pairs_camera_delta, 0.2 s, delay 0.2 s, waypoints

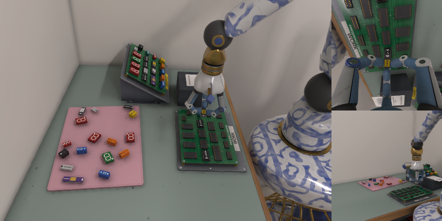R 119 4 835, -5 77 63, -80 -41 43, 19, tips 0 -15 134, 14 10 131, -17 10 132. Base. Camera 594, 6 -77 -63

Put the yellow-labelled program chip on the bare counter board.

position x=+30 y=+24 z=+11 rotation rx=+0.2 ry=-6.4 rz=-6.1 grip=-15 thumb thumb_x=+0 thumb_y=+3 thumb_z=-2 index index_x=-2 index_y=-3 index_z=-2 middle middle_x=-1 middle_y=+0 middle_z=+0 | base forward=+1 left=+0 turn_left=+0.0
